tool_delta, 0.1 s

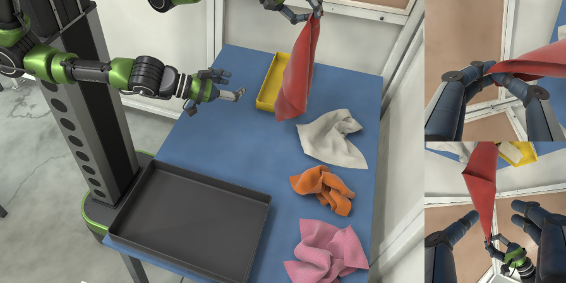R 54 582 706, 73 37 57, -62 0 78, 45, tips 0 -32 146, 12 31 147, -12 31 147. L 263 440 812, 88 32 -35, -28 94 18, 0, tips 0 4 142, 12 -5 145, -12 -6 145. Base. Camera 892, 0 75 66, 100 0 0

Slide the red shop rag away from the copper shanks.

R500500500500500500499t500500500i500500500m500500500 Lt500487493i500513494m500513493 B500500500
